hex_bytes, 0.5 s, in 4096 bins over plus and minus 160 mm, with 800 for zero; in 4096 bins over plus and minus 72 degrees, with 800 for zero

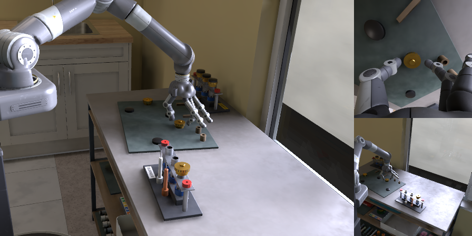R 58 709 1543, 2 100 -1, 86 -3 -51, 60, tips 0 -43 176, 30 125 157, 0 41 178, -30 125 157. Base. Camera 759, 3 42 91, 100 -6 0

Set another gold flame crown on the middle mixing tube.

7FF7FD895800800800B6A80085D802800800800800797802800800800800800800
